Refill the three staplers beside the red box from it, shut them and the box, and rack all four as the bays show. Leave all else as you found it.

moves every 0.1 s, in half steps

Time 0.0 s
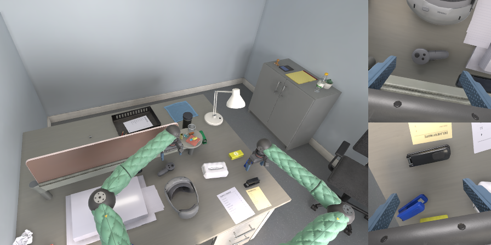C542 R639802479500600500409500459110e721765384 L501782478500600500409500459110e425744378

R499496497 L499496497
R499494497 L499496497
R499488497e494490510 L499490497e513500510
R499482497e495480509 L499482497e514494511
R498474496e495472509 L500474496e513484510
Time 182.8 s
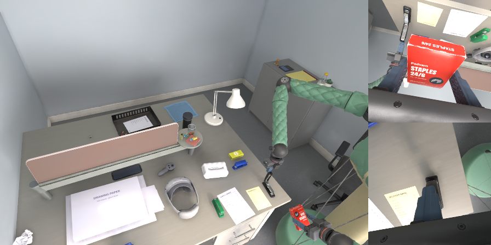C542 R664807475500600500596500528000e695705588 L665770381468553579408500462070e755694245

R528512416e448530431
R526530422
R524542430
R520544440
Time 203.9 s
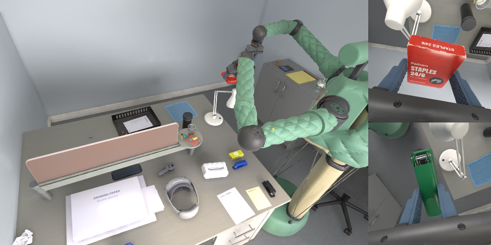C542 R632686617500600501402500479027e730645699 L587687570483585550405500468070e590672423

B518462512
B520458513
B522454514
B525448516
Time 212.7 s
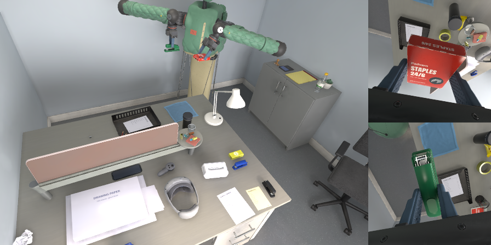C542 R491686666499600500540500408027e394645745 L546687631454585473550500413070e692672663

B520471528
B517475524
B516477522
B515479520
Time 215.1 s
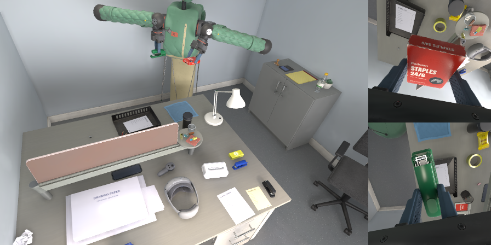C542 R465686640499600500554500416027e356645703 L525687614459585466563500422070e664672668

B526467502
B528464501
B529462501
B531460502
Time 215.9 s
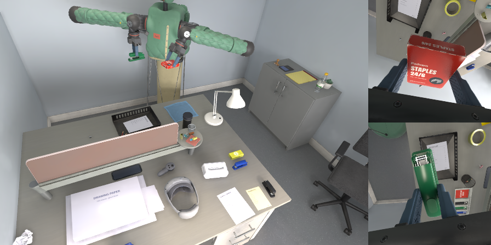C542 R428686622499600500555500416027e319645684 L488687597459585466564500423070e627672653

B533458502
B534457502
B533457502
B532458502
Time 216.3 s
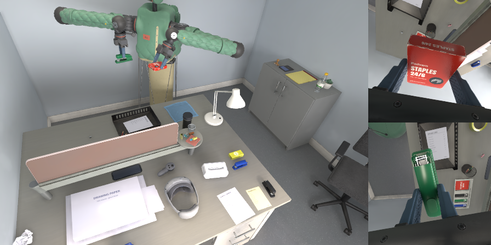C542 R407686612499600500555500417027e298645674 L468687588460585466564500424070e606672645

B532459502
B532460502
B530462501
B529463501
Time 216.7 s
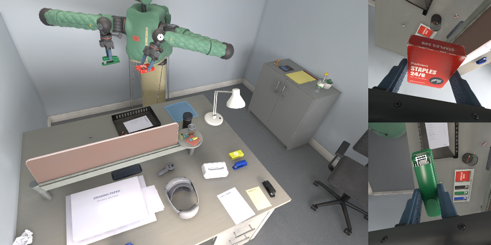C542 R388686603499600500555500417027e279645664 L449687579460585465565500424070e587672637

B528464502
B526466502
B525468501
B523471501
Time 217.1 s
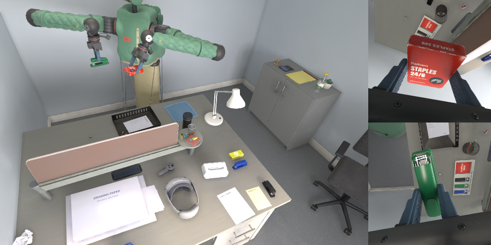C542 R372686595499600500556500417027e262645655 L432687571460585465565500424070e570672630

B521473501
B519475502
B517479501
B515482501
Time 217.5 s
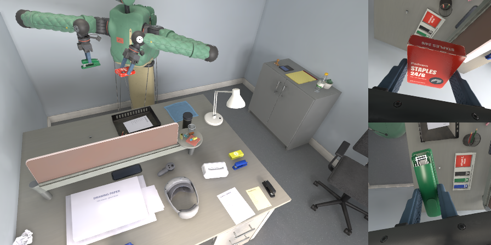C542 R361686589499600500556500417027e250645649 L422687566460585465566500424070e558672625

B512485501
B510487501
B507490500
B505494500
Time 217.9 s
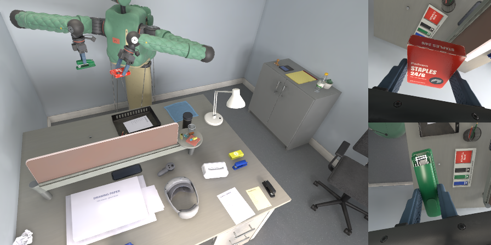C542 R354686586499600500556500417027e243645646 L415687562460585465566500425070e552672622

hold
hold
hold
hold
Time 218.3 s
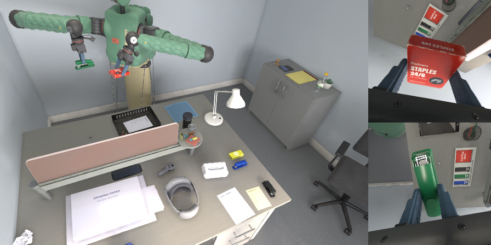C542 R353685585499600500556500417027e243645645 L414687562460585465566500425070e551672621

hold
hold
R496488502
R497482501500498500500
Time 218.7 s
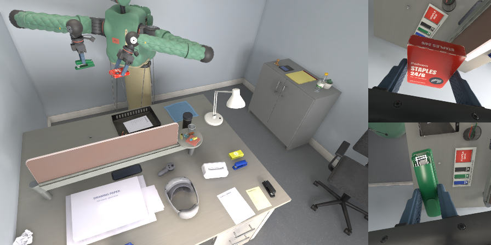C542 R353685585499600500556500417027e243645645 L414687562460585465566500425070e551672621

R496494488500492500500
R491520476500484500500
R486556461500478500500
R482586449500472500500
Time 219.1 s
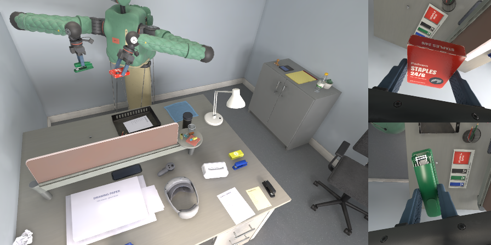C542 R352687581499600500563500423027e243649643 L414687562460585465566500425070e551672621

R480598444498470499500e507564474
R480598444498470499500e507560476
R481600446498468499500e514562473
R483600447499470502500e518566471
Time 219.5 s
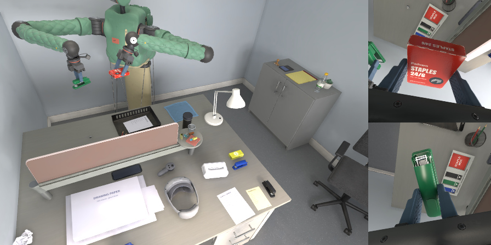C542 R347712567500600500581500441027e243662639 L414687562460585465566500425070e551672621

R484602446499470502500e519562472
R485600444498468499500e521562473
R481600442498468499500e519564476
R480600444498470499500e526564473
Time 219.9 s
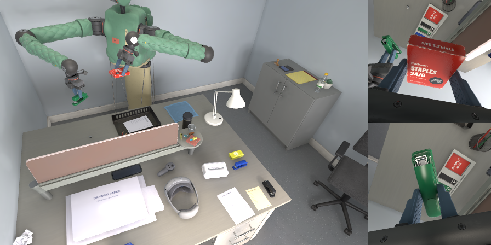C542 R345732555500600500591500459027e246674635 L414687562460585465566500425070e551672621

R481600446498470499500e531558472
R482600445498468499500e534558471
R483598443497468501500e538560472 Le494508491
R483596443499470502500e545560469
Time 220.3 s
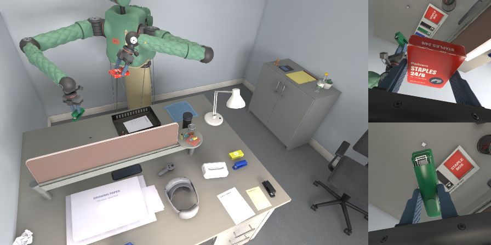C542 R340758541500600500599500485027e251686631 L414687562460585465566500425070e551673621

R484598446500470500500e545564471 L500500504
R482602445498470499500e547564472
R482600445497470501500e552564473
R481596442497470501500e561560469
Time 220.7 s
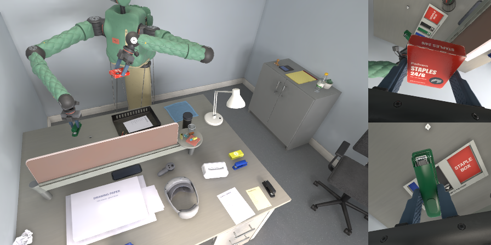C542 R337778530500600500600500504027e259698626 L414687562460585465566500425070e551673621

R483600443498468499500e569566467
R483598443498468499500e575568469
R483594447497470501500e576566471
R485588451497474501500e583564471
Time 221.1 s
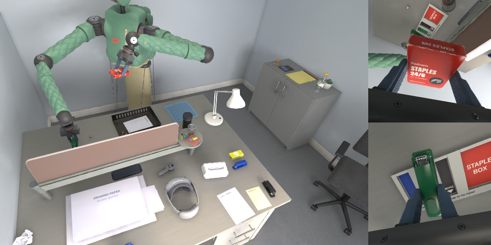C542 R333803516501600500595499531027e271710621 L414687562460585465566500425070e551673621

R490562463500480500500
R493536477498486499500
R496514491
hold
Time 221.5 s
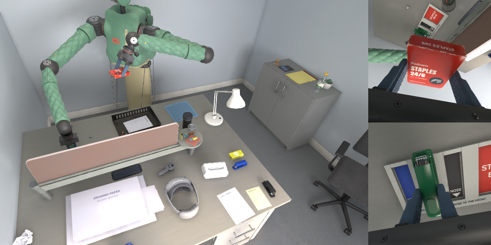C542 R332814510501600500591499541027e278716619 L414687562460585465566500425070e551673621

hold
hold
hold
hold
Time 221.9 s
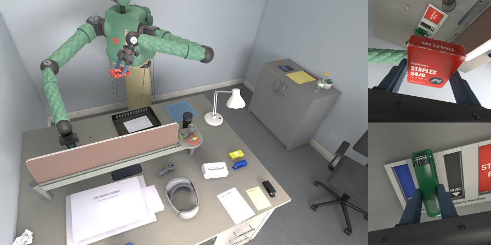C542 R332813510501600499591499541027e278716619 L414687562460585465566500425070e551673621

R497496501 L497498501
R498496499
hold
L498496503
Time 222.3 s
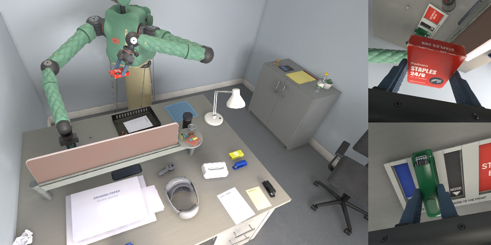C542 R332814509501600499591499540027e279716619 L414687562460585465566500425070e551673621

hold
hold
R503500490494500499500
R510506480489500495500
R513514478487500494500
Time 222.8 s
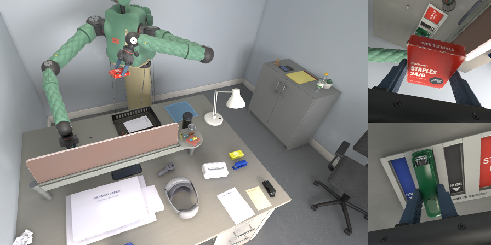C542 R333815506503600494591500540027e280718619 L414687562460585465566500425070e551673621

R511520481489500495500
R506522490492500498500
R500518500
R497514505
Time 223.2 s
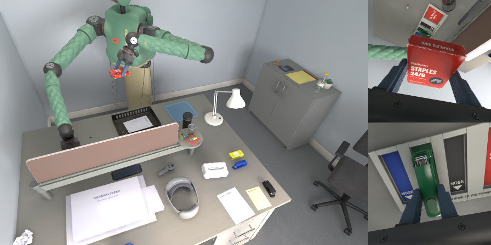C542 R334820504504599490591500540027e282721619 L414687561460585465566500425070e551673621

R497508510
R495502511
R495500511503500499500
R499500506504500500500
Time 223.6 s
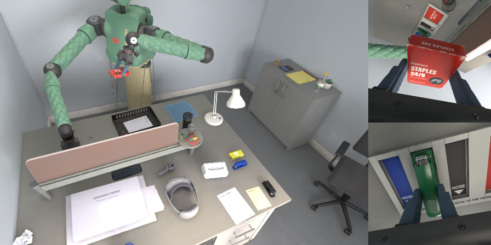C542 R334822505504600491591499540027e281722620 L414687562460585465566500425070e551673621

R501502503505500503500
R500502500507500504500
R498502499509500505500
R500502500507500504500
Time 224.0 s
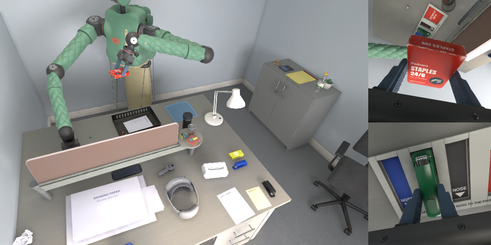C542 R334823505502600496591500540027e286723618 L414687561460585465566500425070e551673621

R502502501505500503500
R499500502
R499498502502500501500
hold
